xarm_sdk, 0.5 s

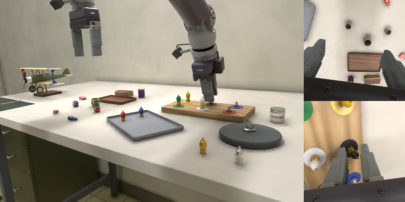R 709 -59 49, 38 8 -92, 89 23 39, 24. L 485 234 189, 0 0 -100, 0 100 0, 94. Camera 103 -427 188, 68 70 -21, 71 -71 -4
right.set_servo_cartesian([709.2, -58.7, 49.4, 157.3, 0.8, 104.0])
right.set_gripper_position(219)
left.set_servo_cartesian([484.7, 234.3, 188.5, -180.0, -0.1, 180.0])
left.set_gripper_position(850)

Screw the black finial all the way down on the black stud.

right.set_servo_cartesian([709.1, -58.7, 49.0, 172.4, 21.2, 171.2])
left.set_servo_cartesian([485.0, 234.2, 188.3, -180.0, -0.1, 180.0])
